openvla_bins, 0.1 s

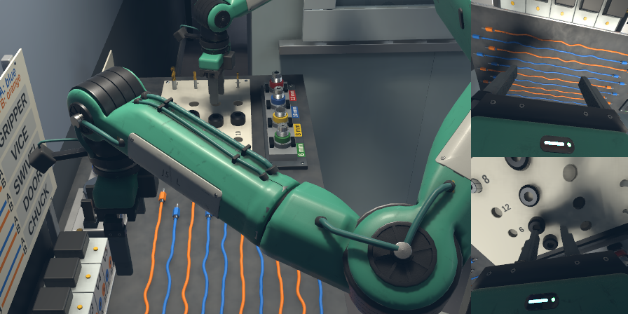R -45 -155 1456, 2 81 58, 26 -57 78, 38. L -143 106 812, 3 81 59, 1 -59 81, 110. Base. Camera 1676, -2 -81 -59

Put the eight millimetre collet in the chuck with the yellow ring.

113 138 121 128 128 128 88 128 128 128 128 128 128 255 128 128 128
